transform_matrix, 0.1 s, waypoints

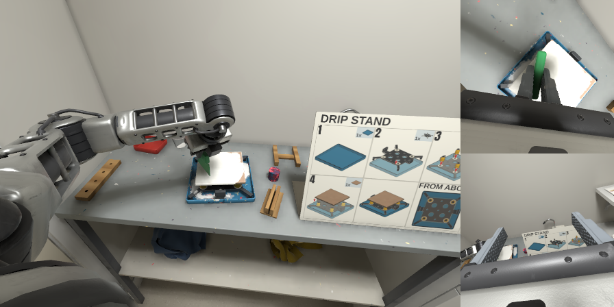R 396 -178 585, 86 48 -19, 49 -87 0, 110. L 465 378 133, 22 48 -85, 91 -41 0, 13. Base. Head 33 38. Camera 112 48 500, 66 43 -61, 55 -84 0
right matrix: 0.166 0.491 0.855 0.396 0.099 -0.871 0.481 -0.178 0.981 0.005 -0.193 0.585; gripper: 0.110
left matrix: 0.351 0.910 0.219 0.465 0.771 -0.414 0.484 0.378 0.531 -0.001 -0.847 0.133; gripper: 0.013
base: 0.000 0.000 0.000
head: 0.577 0.661

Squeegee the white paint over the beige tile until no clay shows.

right matrix: 0.166 0.491 0.855 0.397 0.098 -0.871 0.481 -0.179 0.981 0.004 -0.193 0.585
left matrix: 0.349 0.912 0.217 0.481 0.772 -0.411 0.484 0.371 0.530 -0.002 -0.848 0.126; gripper: 0.000
head: 0.575 0.659
